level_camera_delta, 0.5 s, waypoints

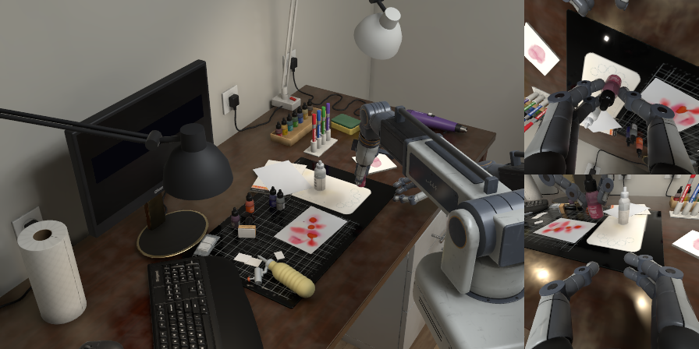R 352 1060 1508, -90 38 24, 26 0 97, 35, tips 0 -27 145, 12 26 147, -12 25 146. L 238 996 1508, -8 95 30, -32 26 -91, 14, tips 0 17 146, 12 -17 147, -12 -12 146. Camera 1113, -2 54 84, 100 4 0

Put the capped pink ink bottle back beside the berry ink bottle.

R500500500500500500499t500500500i500500500m500500500 L374489471499479500486t500486494i500512496m500507497
